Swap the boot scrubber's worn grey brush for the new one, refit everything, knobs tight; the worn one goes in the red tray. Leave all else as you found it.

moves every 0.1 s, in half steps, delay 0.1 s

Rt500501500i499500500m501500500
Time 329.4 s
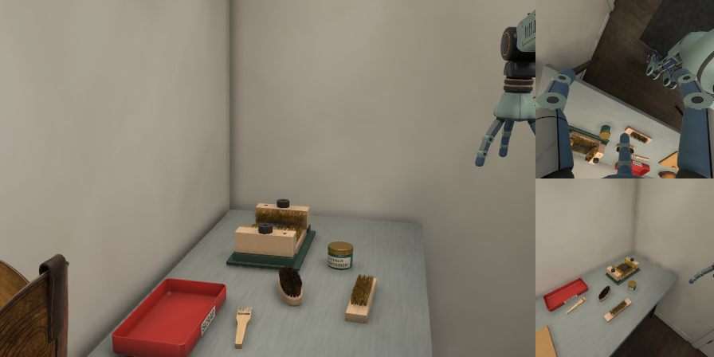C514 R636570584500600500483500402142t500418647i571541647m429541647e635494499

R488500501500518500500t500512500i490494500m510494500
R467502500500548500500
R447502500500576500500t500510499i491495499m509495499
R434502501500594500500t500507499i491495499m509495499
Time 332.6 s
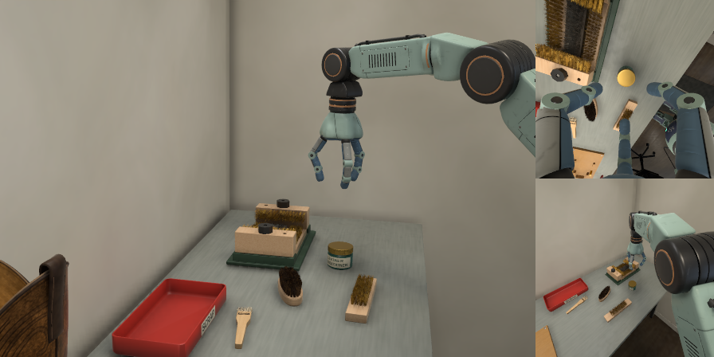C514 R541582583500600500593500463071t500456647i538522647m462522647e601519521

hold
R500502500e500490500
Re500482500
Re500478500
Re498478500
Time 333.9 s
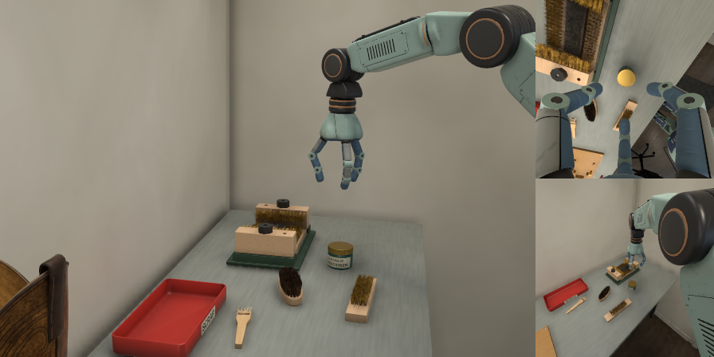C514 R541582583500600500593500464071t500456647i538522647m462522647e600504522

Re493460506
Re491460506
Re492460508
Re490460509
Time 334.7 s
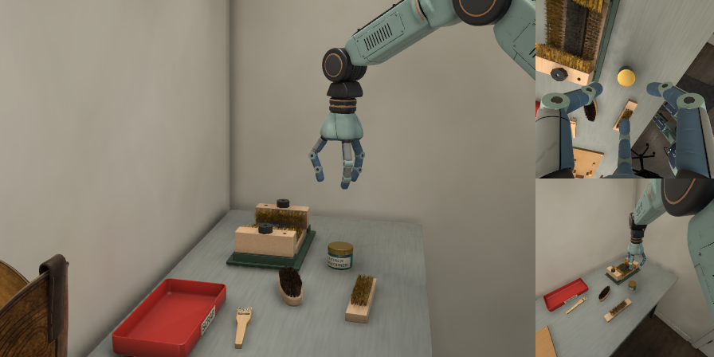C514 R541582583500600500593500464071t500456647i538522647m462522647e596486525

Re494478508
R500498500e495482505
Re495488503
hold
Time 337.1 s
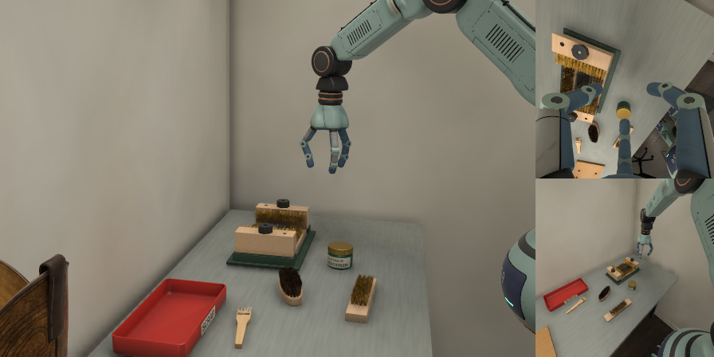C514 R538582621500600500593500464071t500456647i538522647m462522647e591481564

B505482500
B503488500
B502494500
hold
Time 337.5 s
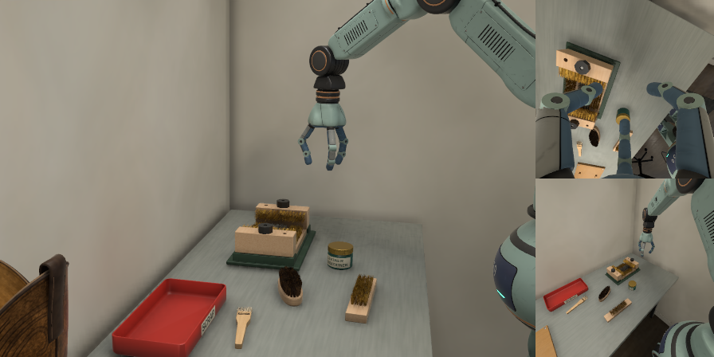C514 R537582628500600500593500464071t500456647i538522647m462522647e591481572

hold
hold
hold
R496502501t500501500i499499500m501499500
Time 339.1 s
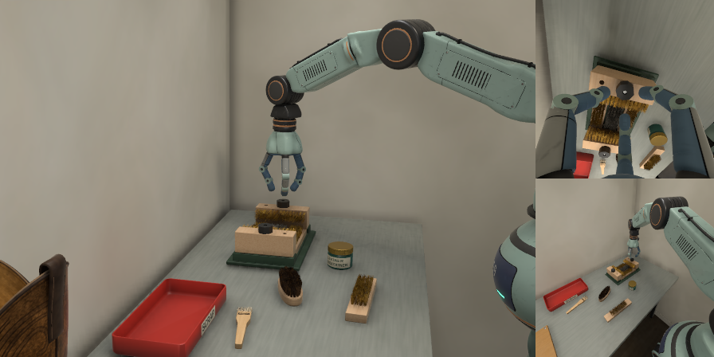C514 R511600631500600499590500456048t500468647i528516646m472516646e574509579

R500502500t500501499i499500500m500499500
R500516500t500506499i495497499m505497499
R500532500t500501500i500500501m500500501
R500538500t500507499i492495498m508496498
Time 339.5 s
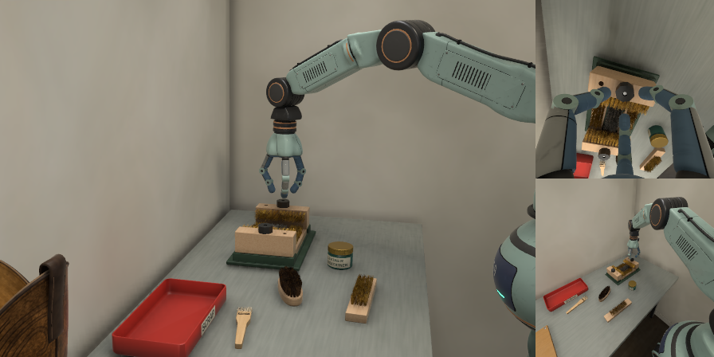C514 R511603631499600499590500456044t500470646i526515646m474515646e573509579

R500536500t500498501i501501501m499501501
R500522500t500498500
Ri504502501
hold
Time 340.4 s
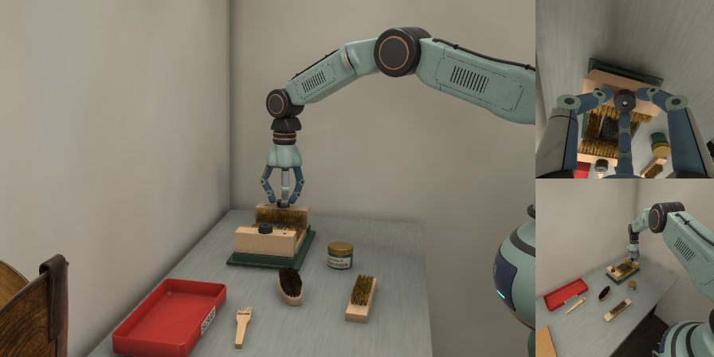C514 R511609631499600499590500457038t500472646i523513647m477513647e572513580

R502500501500496500500t500505500i495497500m505497500
R500500500500490500500t500506500i495497500m505497500
R500500500502452500500t500506500i498499500m501500500
R500500500502412500500t500503499i495497498m506497498
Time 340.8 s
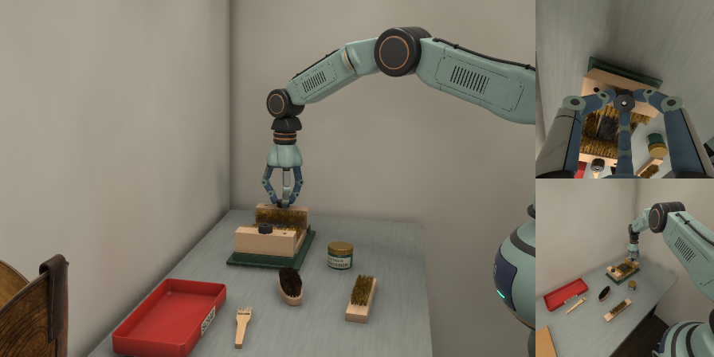C514 R511608631499600500593500464030t500477647i519511647m480511648e573513580

R500502500500394500500t500508496i488493494m514493494
R500502500500392500500t500514493i482489490m521489489
R500500500500388500500t500516493i480488489m522489488
R500500500500388500500t500515493m521489488
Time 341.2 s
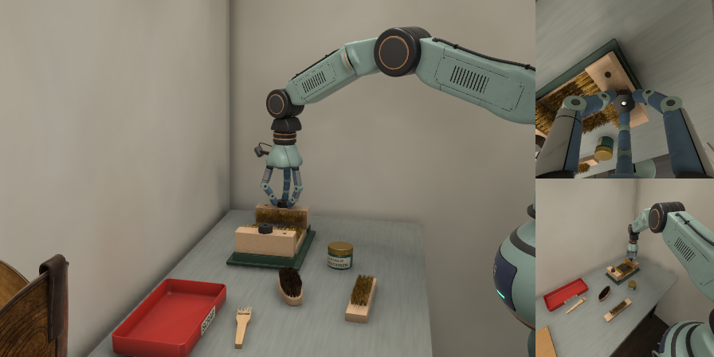C514 R511609631500600500587500549027t500478647i518510646m481510647e572513580

R500500500500390500500
R502498500500390500500
R502498500500388500500
R502498500500388500500
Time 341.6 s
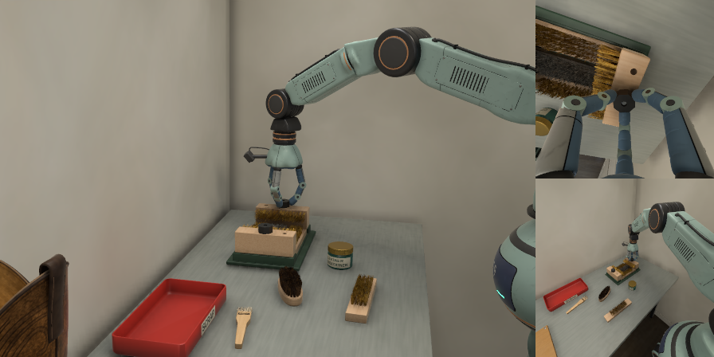C514 R511609631500600500533500594026t500478647i518510646m482510647e572513580

R502498500500388500500
R502498500500392500500
R502498501500392500500
R502498501500390500500
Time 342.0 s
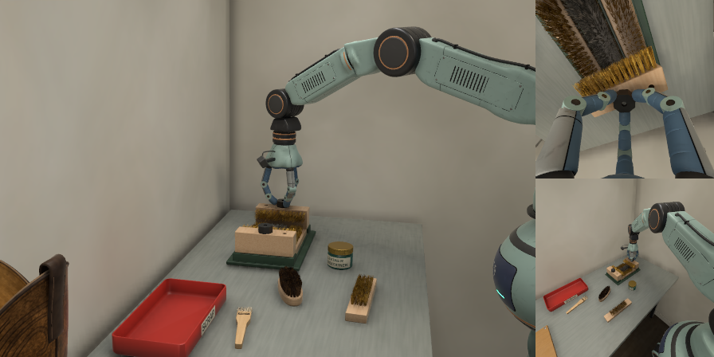C514 R510609631500600500452500588026t500478646i518510647m482511647e572513580

R502498501500390500500
R502498501500390500500
R502498501500390500500i480491489
R502498501500388500500
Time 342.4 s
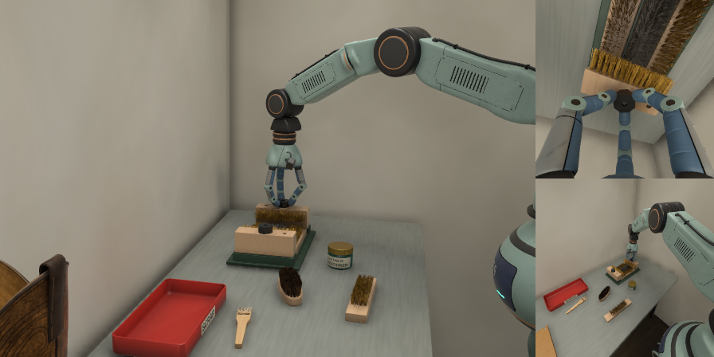C514 R511609630500600500403500526026t500479646i518510647m482511647e572513580

R502498501500388500500
R501498504502392500500
R501498504502392500500
R500498502500390500500
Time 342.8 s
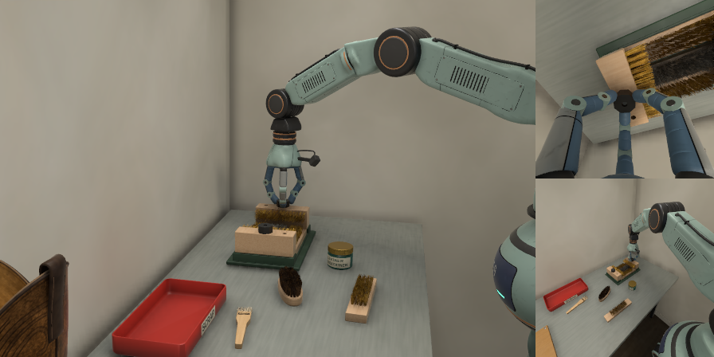C514 R511608630500600500416500446026t500479646i518511647m482511647e572513580

R500498502500390500500
R500498502500390502500
R500498502500390502500
R499498502500390500500
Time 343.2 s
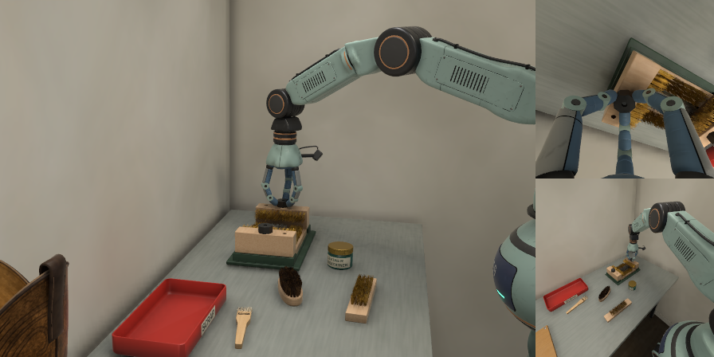C514 R511608631499600499482499402026t500479646i518511646m481511647e573512580

R499498502502390500500
R500498500502396500500
R500498500500434500500
hold
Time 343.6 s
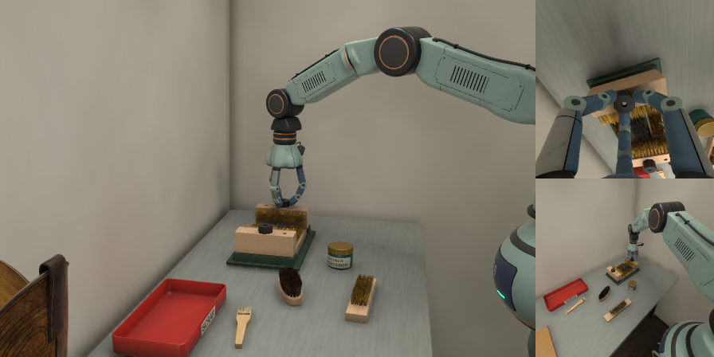C514 R511608631500600500557500418026t500479646i518511646m481511647e572513580

R500498500500496500500
hold
hold
hold
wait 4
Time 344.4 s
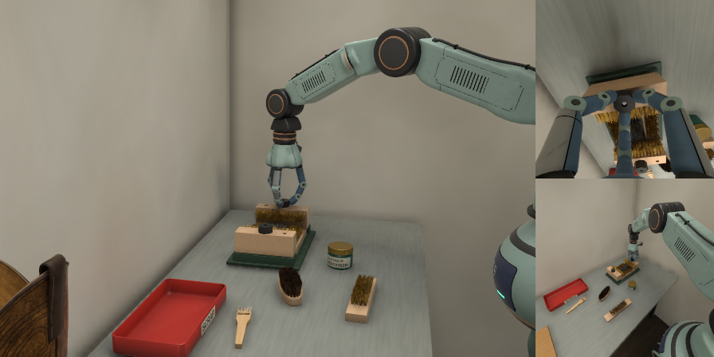C514 R511608631500600500559500419026t500479646i518511646m481511647e572513580

R500496500500502500500t500507497i490494495m511495495
Rt500501500i499500500m501500500
R500496500500502500500t500498500i502501500m498501500
R500498498500510500500t500496500i503502500m497502500
R500498498500552500500t500494499i505503499m495503499
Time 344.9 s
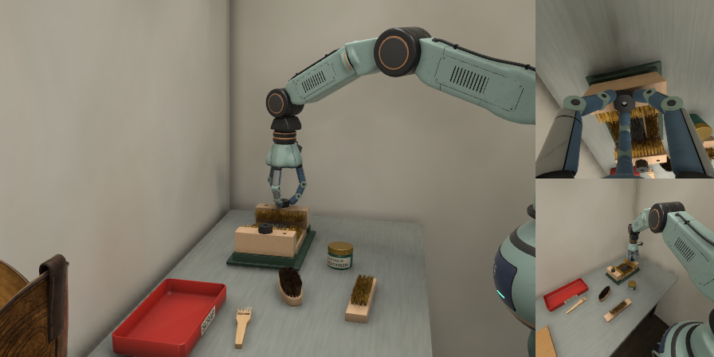C514 R511608631500600500558500418030t500477647i519512647m479512648e572513580

R500500500500594500500t500494500i505503499
R500500500500614500500t500497500i504502500
R500502500500620500500m499501500
R500500500500618500500
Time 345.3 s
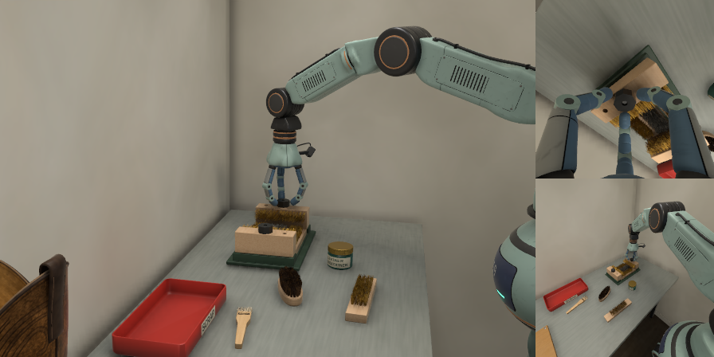C514 R511608631500600500503500400041t500471646i524514646m475514647e573512580

R500500500500618500500
R500500500500618500500
R500500500500618500500
R500500500500618500500
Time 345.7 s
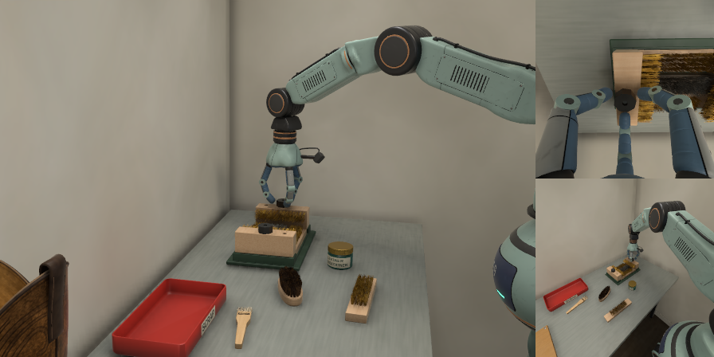C514 R511608631499600500424500435042t500471646i525515646m475515647e573512580

R500500500500620500500
R500500500498618500500
R500500500498620500500
R500500500500620500500
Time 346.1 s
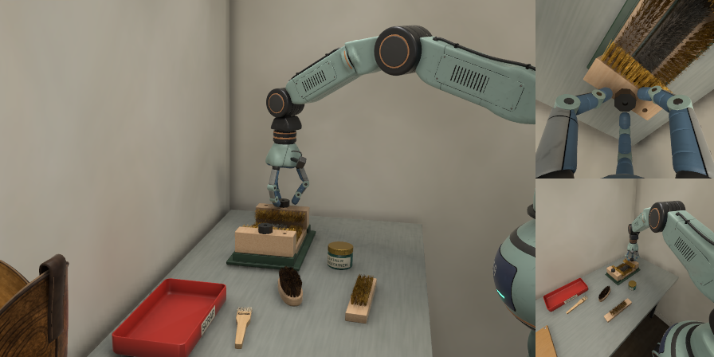C514 R511608631500600500402500518042t500471646i525515646m475515647e573512580

R500500500500618500500
R500500500500618500500
R500500500500618500500
R500500500500618500500
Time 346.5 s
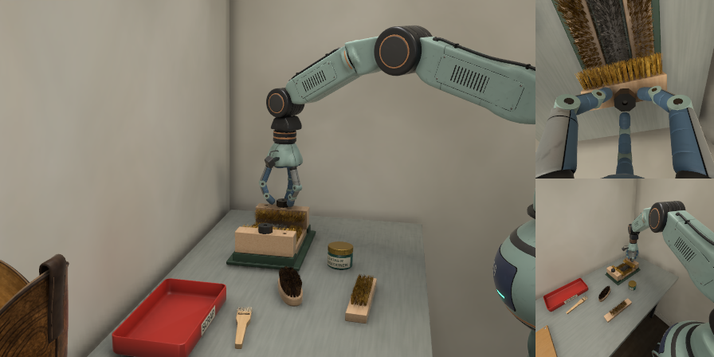C514 R511608631500600500452500588042t500471646i525515646m475515647e573512579

R500500500500618500500
R500500500498620500500
R500500500500618500500
R500500500500618500500
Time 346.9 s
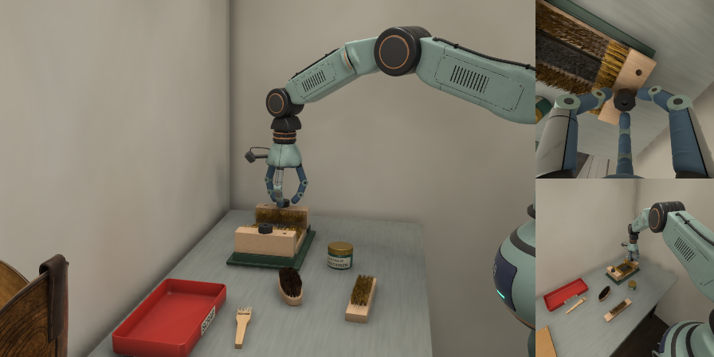C514 R511608631500600500538500593042t500471646i525515646m475515647e572512580

R500500500500620500500
R500500500500620500500
R500500500500618500500
R500500500500616500500
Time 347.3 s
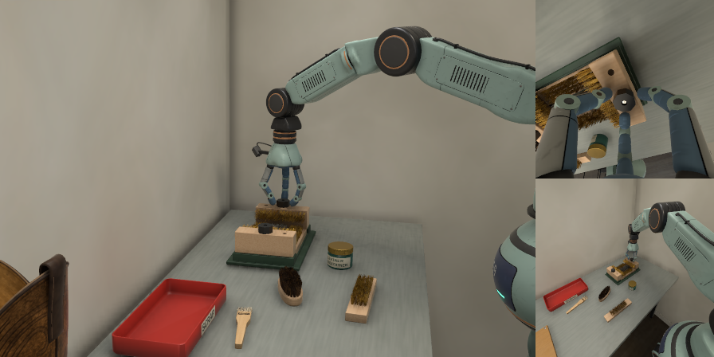C514 R511608631500600500596500528042t500471646i525515646m475515647e572512580

R500500500500610500500
R500500500500568500500
R500500500500526500500
hold
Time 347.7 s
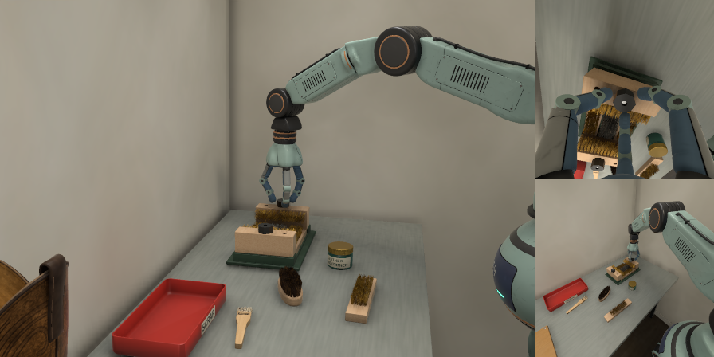C514 R511608631499600500590500457042t500471646i525515646m475515647e573512580

hold
hold
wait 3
R500502500
hold
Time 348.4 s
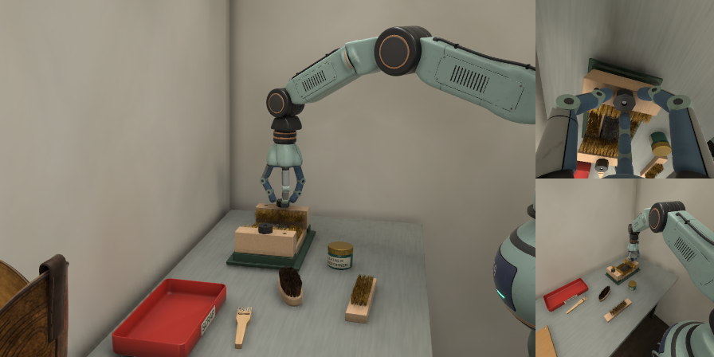C514 R511608631500600500590500456042t500471646i525515646m475515647e573512580

R500500500
hold
Rt500504500i496498500m504497500
R500500500500498500500
Rt500504500i496497500m505497500
R500500500500498500500t500504500i496497500m505497500
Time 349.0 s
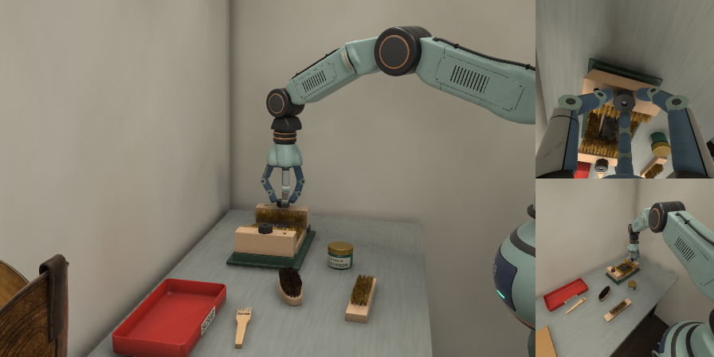C514 R511608631500600500590500456036t500474646i523513647m477513647e573512580

R500500500500472500500t500504500i496497500m505497500
R500500500500424500500t500504500i496498500m500500499
R500500500500392500500t500501499i498498499m504499498
R500500500500384500500t500505497i493495496m510496495
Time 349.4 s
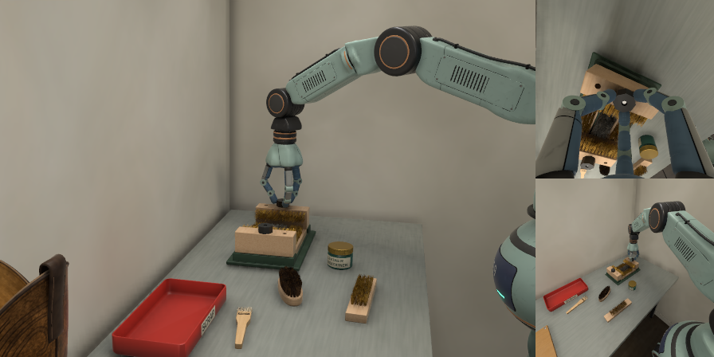C514 R511608631500600500598500482030t500477647i519512647m480511647e573512580

R500500500500382500500t500509496i488492494m515493494
R500500500500380500500t500511495i487491493m515492493
R500498500500382500500t500510496m513492494
R500498500500382500500
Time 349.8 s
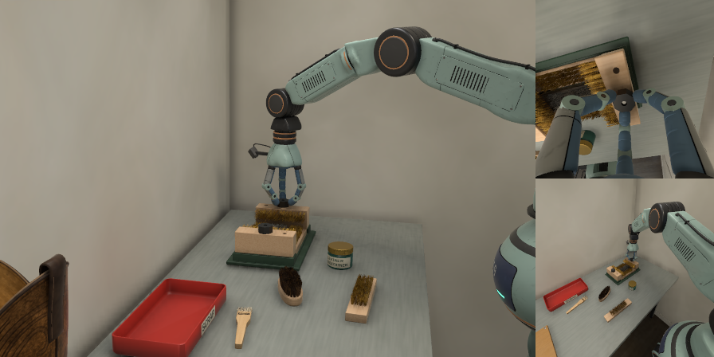C514 R511608631500600500577500564027t500478646i518511646m482511646e572513580

R500498500500382500500t500510496
R500498500500382500500
R500498500500380500500
R502498500500382500500
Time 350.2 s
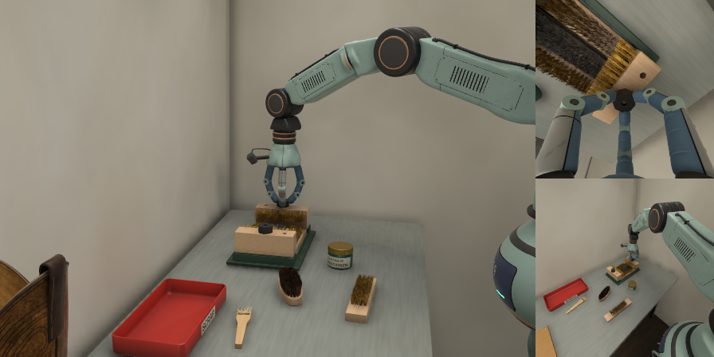C514 R511608631500600500488500599027t500478646i518511646m482510646e572513580

R502498500500380500500
R502498500500380500500
R502498500500382500500
R502498500500380500500
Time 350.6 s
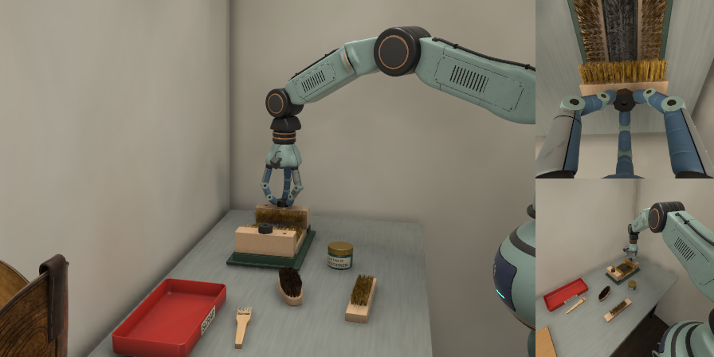C514 R510608631500600500422500562027t500478646i518511646m482511646e572512579

R502498500500380500500
R502498501500382500500
R502498501500380500500
R502498501500380500500
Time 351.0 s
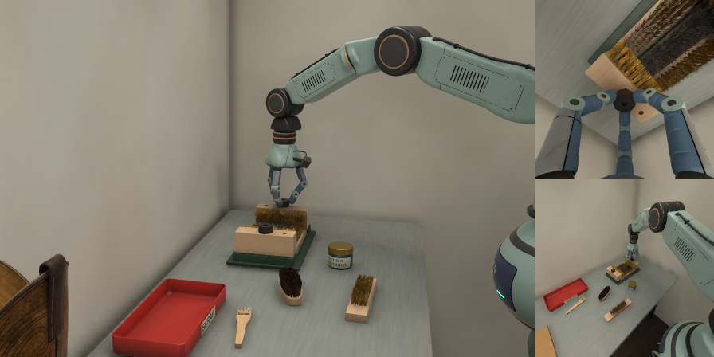C514 R510608630499600500402499479027t500478646i518511646m482511646e572512579

R502498501500380500500
R502498501500382500500i488490493
R500498502502380500500
R500498502502382500500
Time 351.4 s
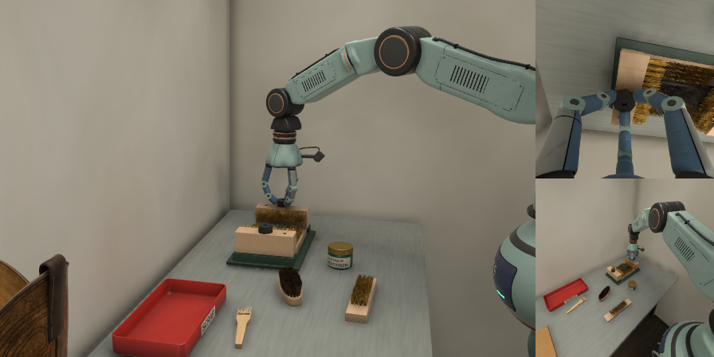C514 R511608630500600499456499410027t500478646i518511646m482511646e573512580

R500498502500382500500
R500498502500380500500
R500498502500408500500
R500498502500456500500
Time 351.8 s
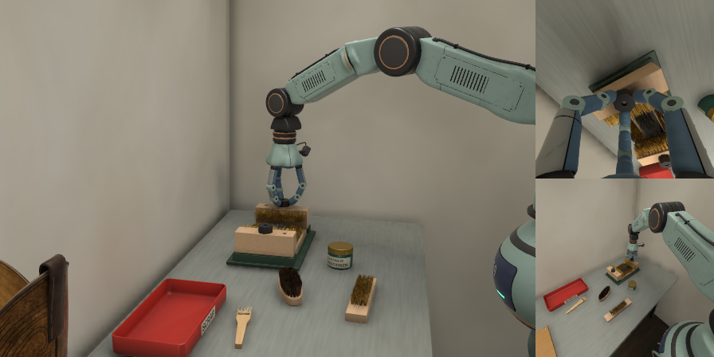C514 R511608630500600500542500409027t500478646i518511646m482511646e572512580

hold
hold
Rt500507497i491492495m509493496
R500498502500504500500t500503499i497497499m503498499
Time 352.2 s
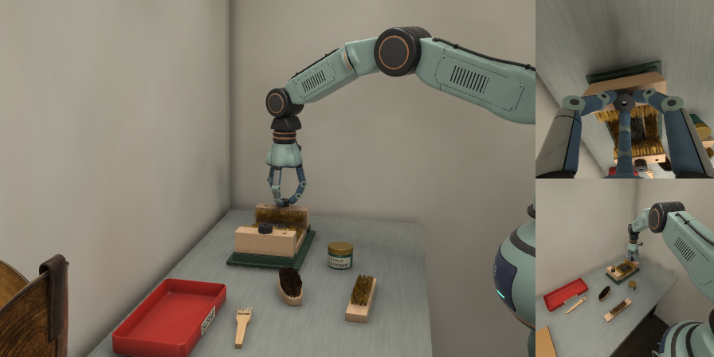C514 R511608630500600499559499419027t500478646i518511646m482511646e572512580

Rt500499500i501501500m499501500
R500500502500512500500t500497500i503502500m498502500
R500500500502552500500t500495500i504502500m497502500
R500500500502594500500t500496500
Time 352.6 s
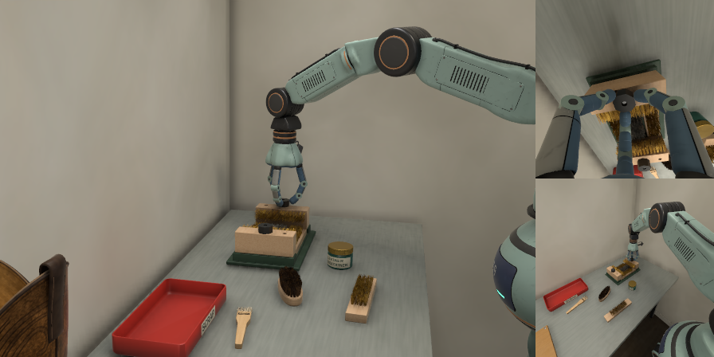C514 R511608631500600499551500414032t500476646i520512646m479513647e572513580

R500500500500612500500t500499500i502501500m498500500
R500500500500618500500t500499500i502501500m498500500
R500500500500620500500
R500500498500620500500
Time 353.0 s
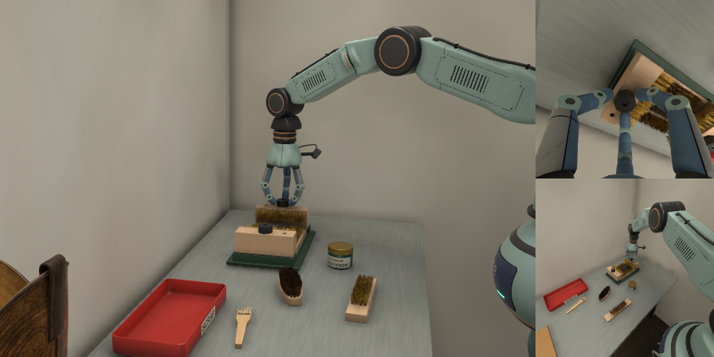C514 R511608631500600500470500405038t500473646i523514646m477514647e573512580

R500500500500618500500i501500500m499501500
R500500500500620500500i501500500
R500500500500620500500
R500500500500616500500t500499501
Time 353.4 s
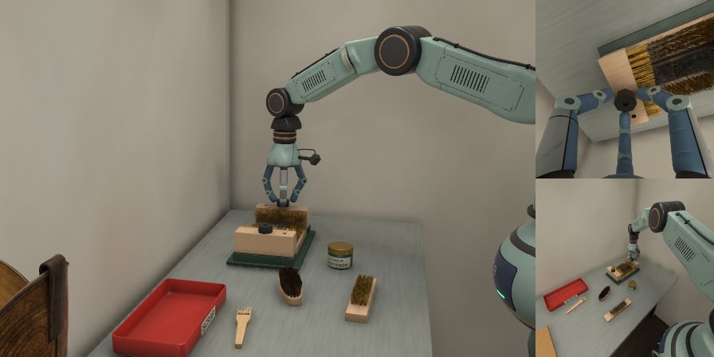C514 R511608631500600500407500463040t500472646i524514647m476514647e573512579

R500500500500618500500
R500500500498620500500
R500500500498622500500
R500500500500620500500
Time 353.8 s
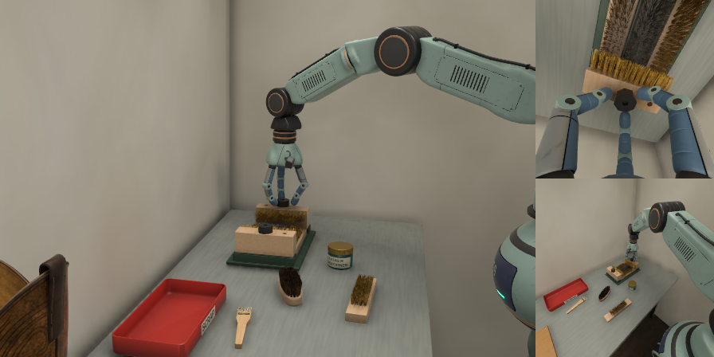C514 R511608631500600499413500549041t500471647i525514647m476515647e572512580

R500500500500618500500
R500500500500618500500
R500500500500618500500
R500500500500618500500
